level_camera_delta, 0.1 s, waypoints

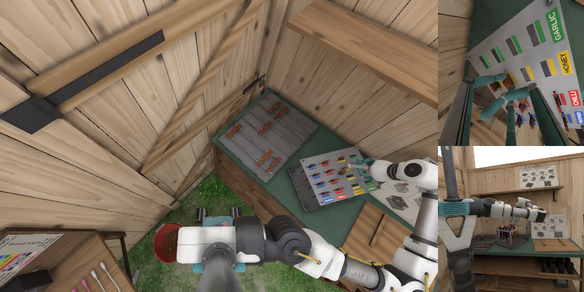R 605 846 269, -11 93 36, -70 18 -69, 45, tips 0 -19 199, -38 -22 122, -20 11 200. Base. Camera 1034, -1 91 42, 100 1 0

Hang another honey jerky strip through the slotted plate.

R500500500500500500485t500502500i500500500m503497499 B500500501
